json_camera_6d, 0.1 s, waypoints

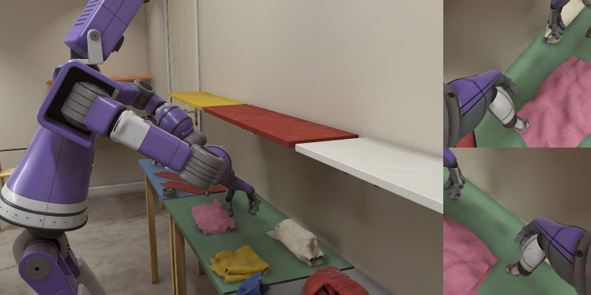R 65 216 1460, 2 98 22, 92 -11 37, 55, tips 15 12 124, 21 81 126, 4 82 125, -13 82 121. L -12 178 1669, -8 97 23, -100 -8 -1, 66, tips 15 -7 124, 21 -88 125, 4 -87 125, -13 -88 121. Base. Camera 605, -2 -98 -22
{"right": {"position": [0.065, 0.216, 1.460], "rotation": [-0.389, -0.194, 0.901, 0.921, -0.108, 0.374], "gripper": 0.055, "thumb": [0.015, 0.012, 0.124], "index": [0.021, 0.081, 0.126], "middle": [0.004, 0.082, 0.125], "ring": [-0.013, 0.082, 0.121]}, "left": {"position": [-0.012, 0.178, 1.669], "rotation": [-0.004, 0.235, -0.972, -0.997, -0.078, -0.014], "gripper": 0.066, "thumb": [0.015, -0.007, 0.124], "index": [0.021, -0.088, 0.125], "middle": [0.004, -0.087, 0.125], "ring": [-0.013, -0.088, 0.121]}, "base": [0.000, 0.000, 0.000]}

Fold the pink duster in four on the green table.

{"right": {"position": [0.072, 0.209, 1.392], "rotation": [-0.395, -0.193, 0.898, 0.919, -0.093, 0.384], "gripper": 0.055, "thumb": [0.015, 0.012, 0.124], "index": [0.021, 0.082, 0.126], "middle": [0.004, 0.082, 0.125], "ring": [-0.013, 0.083, 0.122]}, "left": {"position": [-0.024, 0.172, 1.633], "rotation": [-0.334, 0.219, -0.917, -0.932, -0.221, 0.287], "gripper": 0.066, "thumb": [0.015, -0.006, 0.125], "index": [0.021, -0.087, 0.125], "middle": [0.004, -0.088, 0.126], "ring": [-0.013, -0.088, 0.121]}, "base": [0.000, 0.000, 0.001]}
